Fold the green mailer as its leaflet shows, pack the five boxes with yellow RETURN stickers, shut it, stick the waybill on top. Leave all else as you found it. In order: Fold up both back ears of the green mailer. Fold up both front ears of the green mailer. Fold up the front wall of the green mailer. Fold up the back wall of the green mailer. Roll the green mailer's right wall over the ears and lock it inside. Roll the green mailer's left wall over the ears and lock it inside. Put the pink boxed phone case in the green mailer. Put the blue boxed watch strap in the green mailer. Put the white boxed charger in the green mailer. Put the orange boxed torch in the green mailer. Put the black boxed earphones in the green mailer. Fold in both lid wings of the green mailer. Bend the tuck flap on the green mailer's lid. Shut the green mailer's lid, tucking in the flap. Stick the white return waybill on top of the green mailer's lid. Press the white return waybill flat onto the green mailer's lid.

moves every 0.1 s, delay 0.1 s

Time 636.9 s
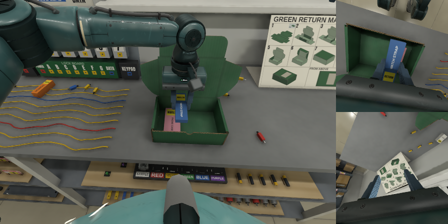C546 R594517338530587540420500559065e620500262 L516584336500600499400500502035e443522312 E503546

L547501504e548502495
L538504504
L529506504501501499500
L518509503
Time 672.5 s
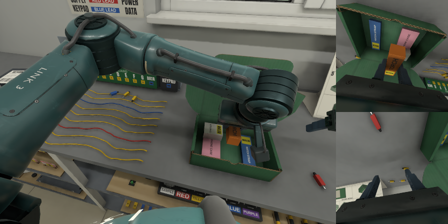C543 R613586319511586549403499523070e636528223 L551583323512587548403500524030e472525320 E515543

L510509498
hold
L500502500
hold
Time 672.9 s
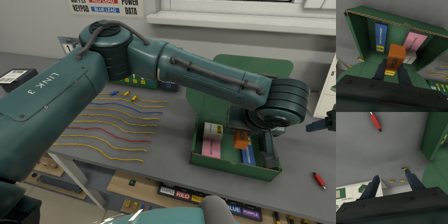C543 R613586319511586549403499523070e636528223 L555586322513587548403501524030e477528318 E515543

hold
L503508499500499501500e505500498
L505517498
L505527498501499501500
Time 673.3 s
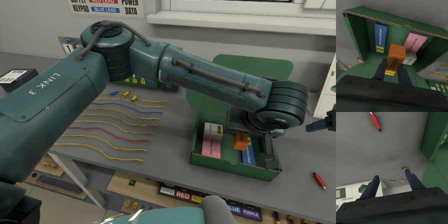C543 R613586319511586549403499523070e637528223 L555588322512587548403500523030e478528318 E515543

L502534499
L500534500
L500529500
L500522500
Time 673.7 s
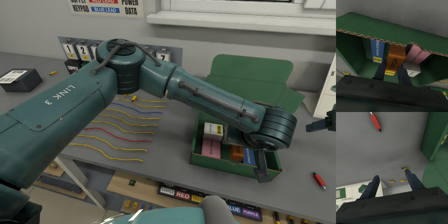C543 R613586318511586549403499523070e637528223 L556601322511586549403499522030e481535317 E515543

L500517499e503507499
L500511500e502502499
L500507500
hold
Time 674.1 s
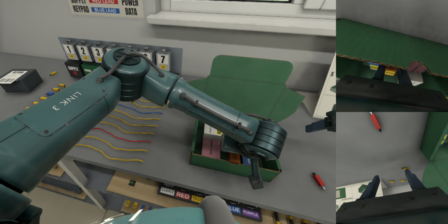C543 R613586319511586549403499523070e637528223 L556608322511586549403499523030e482539317 E515543

hold
hold
L500501500499500500514
L500501500499500500509
L500500500
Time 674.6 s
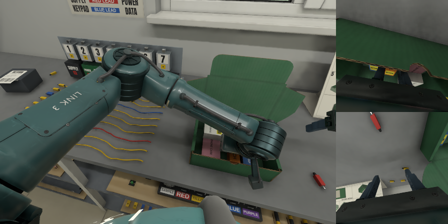C543 R613586319511586549403499523070e637528223 L556609322511587549403499523032e482539317 E515543

hold
L500498500
L500490500
L500478500
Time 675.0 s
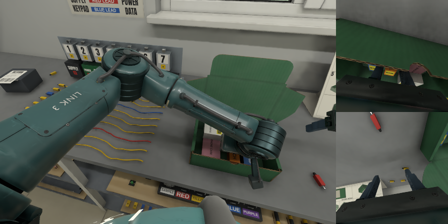C543 R613586319511586549403499523070e637528223 L556608322511587548403500523039e482539317 E515543

L500466501
L497460501
L484461503498501501500
L469468505496501501500e468479509
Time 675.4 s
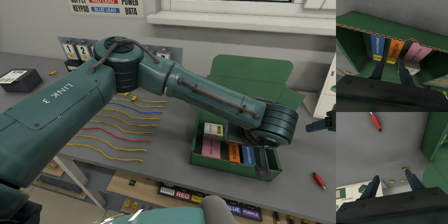C543 R613586319511586549403499523070e637528223 L556596322511587548403500523039e480533318 E515543

L455481508494500501500e453485512
L448492509493500502500e447492511
L444499510493500502500
L443500510494501502500
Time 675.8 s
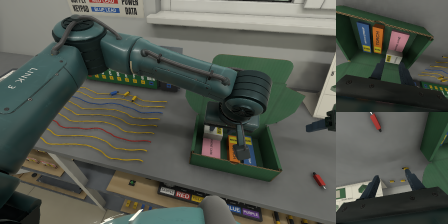C543 R613586319511586549403499523070e637528223 L539586325510590542403500524039e462526322 E515543

L442501509493501502500
L442500509493500502500
L442500509493500502500e441500489
L443500509494500502500
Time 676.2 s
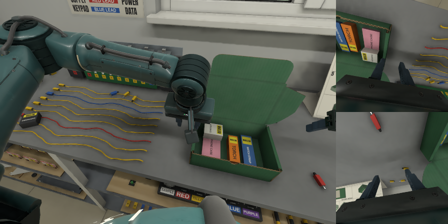C543 R613586319511586549403499523070e637528223 L515586329509594533403500525039e437528322 E515543

L444500509494500502500
L444501509494500502500
L448501509494500502500
L453501508494501502500
